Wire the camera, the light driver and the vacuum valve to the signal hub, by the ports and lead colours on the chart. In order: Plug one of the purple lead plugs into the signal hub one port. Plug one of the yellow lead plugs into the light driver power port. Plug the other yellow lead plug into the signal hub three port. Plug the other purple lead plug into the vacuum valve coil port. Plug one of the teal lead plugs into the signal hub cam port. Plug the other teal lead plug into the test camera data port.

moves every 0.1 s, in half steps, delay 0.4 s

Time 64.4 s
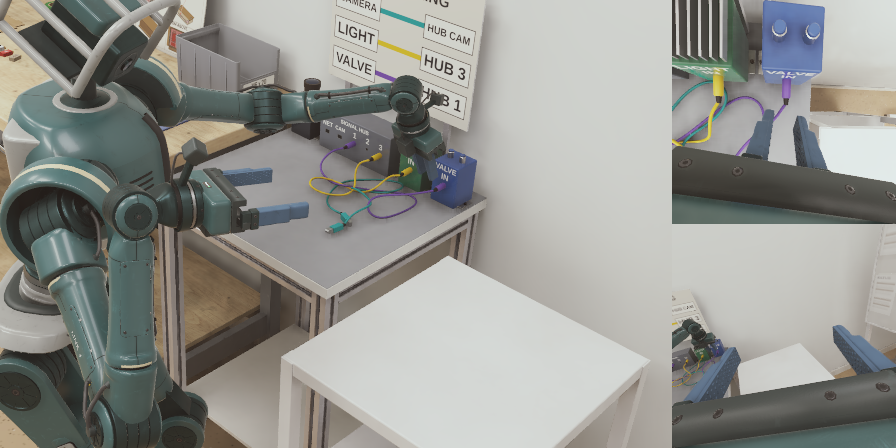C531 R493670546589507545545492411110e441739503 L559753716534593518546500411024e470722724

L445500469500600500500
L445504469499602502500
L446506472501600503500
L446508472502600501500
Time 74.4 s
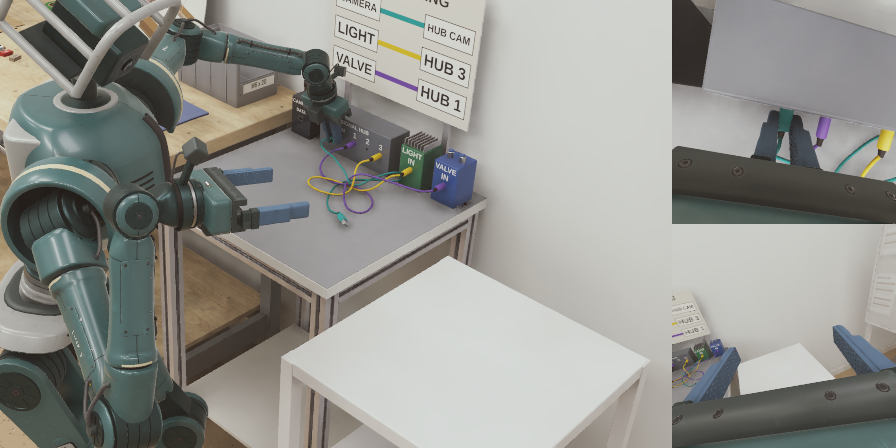C531 R493670546589507545545492411110e441739502 L512767777523594525572500431014e427700751

L498498499
L496488494
L493474485500502500500
L490454464500508500500
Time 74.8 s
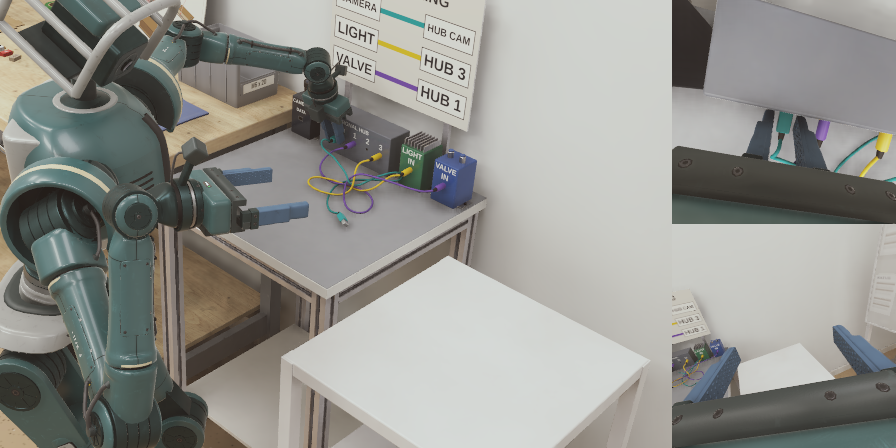C531 R493670546589507545545492411110e441739502 L513767777523594524572500431024e427700751

L487442442500516500500
L491444420500536500500
L496456405500556500500
L501472403500568500500
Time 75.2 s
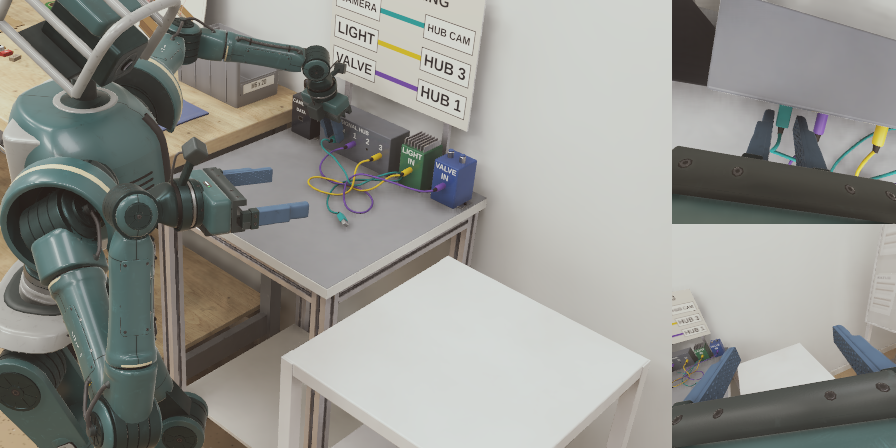C531 R493670546589507545545492411110e441739502 L511763775523594524572500430024e425696752

L504484401500574500500
L508492401500578500500
L510498403500580500500
L511506406500580500500
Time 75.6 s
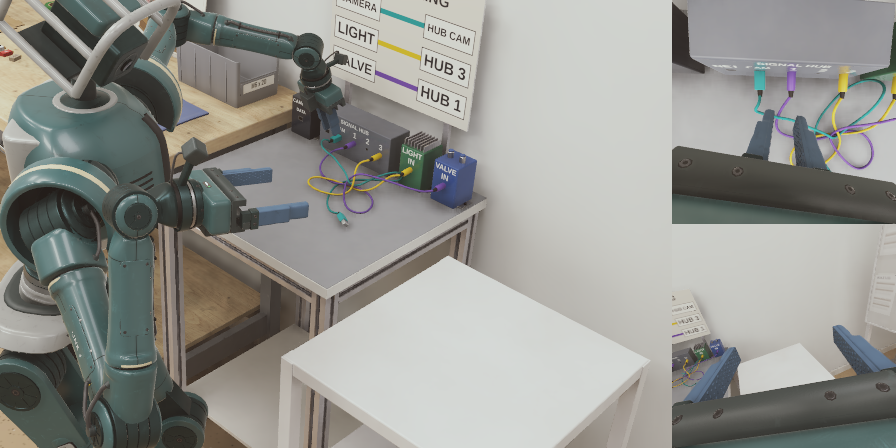C531 R493670546589507545545492411110e441739502 L510752758529594516548500412024e419687751

L513512407500580500500
L514516409500580500500
L513522411500582500500
L514528414500582500500
